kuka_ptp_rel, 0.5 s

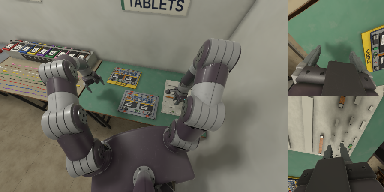R joints 28 12 33 118 3 18 59, 314 -319 57, 0 1 -100, -100 0 -1, 28. L joints 6 39 21 69 0 50 23, 546 242 87, 1 0 -100, 50 -87 1, 94. Torso joints 680. Base. Camera 10 -14 721, 51 -11 -85, -21 -98 0

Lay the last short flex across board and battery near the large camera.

R: PTP_REL {A1 17.37, A2 4.65, A3 -1.82, A4 -6.47, A5 0.45, A6 3.30, A7 2.45}
L: PTP_REL {A1 0.01, A2 0.06, A3 -0.02, A4 -0.05, A5 0.01, A6 0.03, A7 -0.02}
